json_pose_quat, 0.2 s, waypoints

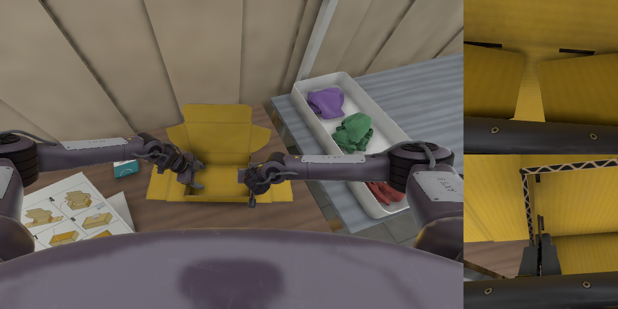R 440 -76 833, 52 0 -85, 1 100 0, 2. L 435 124 801, 3 -47 -88, 100 0 3, 79. Base. Head 0 60. Camera 113 -1 1539, 50 0 -86, 0 -100 0
{"right": {"position": [0.440, -0.076, 0.833], "rotation": [0.270, 0.004, 0.963, -0.001], "gripper": 0.002}, "left": {"position": [0.435, 0.124, 0.801], "rotation": [0.181, 0.690, 0.682, -0.161], "gripper": 0.079}, "base": [0.000, 0.000, 0.000], "head": [0.001, 1.045]}

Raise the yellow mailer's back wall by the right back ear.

{"right": {"position": [0.439, -0.075, 0.828], "rotation": [0.262, 0.002, 0.965, -0.001], "gripper": 0.000}, "left": {"position": [0.434, 0.125, 0.782], "rotation": [0.178, 0.686, 0.683, -0.178], "gripper": 0.080}}
